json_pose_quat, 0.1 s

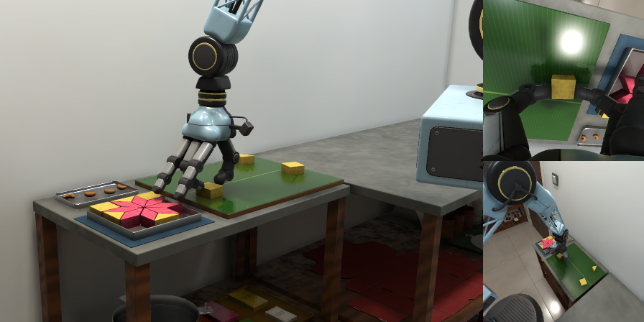R 645 -171 814, 1 4 -100, 23 97 4, 42, tips 0 -34 158, 30 124 157, 0 31 161, -30 125 157. Camera 99 906 1174, 39 -89 -24, -91 -41 2
{"arm": {"position": [0.645, -0.171, 0.814], "rotation": [0.002, 0.118, 0.993, 0.019], "gripper": 0.042, "thumb": [0.000, -0.034, 0.158], "index": [0.030, 0.124, 0.157], "middle": [0.000, 0.031, 0.161], "ring": [-0.030, 0.125, 0.157]}}

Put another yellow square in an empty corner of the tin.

{"arm": {"position": [0.645, -0.170, 0.814], "rotation": [0.003, 0.118, 0.993, 0.019], "gripper": 0.039, "thumb": [0.000, -0.031, 0.158], "middle": [0.000, 0.029, 0.161]}}
